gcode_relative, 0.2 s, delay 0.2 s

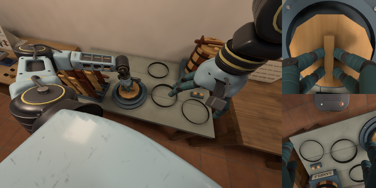R 305 -32 378, 0 0 -100, 0 100 0, 112, tips 19 -66 131, 19 66 131, -19 66 131, -19 -66 131. L 382 307 83, 7 2 -100, -95 -30 -7, 9, tips 19 12 129, 19 -13 130, -19 -13 130, -19 12 130. Base. Head 32 59. Camera 111 37 627, 43 27 -86, 52 -85 0

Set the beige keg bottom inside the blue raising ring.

T2 G91 G1 X1.5 Y0.1 Z-8.4 A0.0 B0.0 C0.0 S0.0
